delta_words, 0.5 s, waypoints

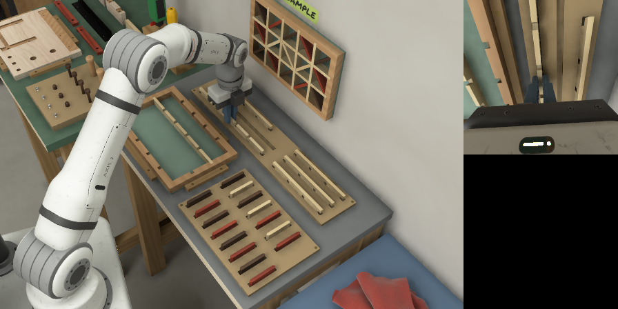R -1 1033 1048, 0 100 0, 82 0 57, 7. Camera 1049, 0 75 66, 100 0 0

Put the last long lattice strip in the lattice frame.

R left 35 up 43 near 16 tipaway 0 close 7
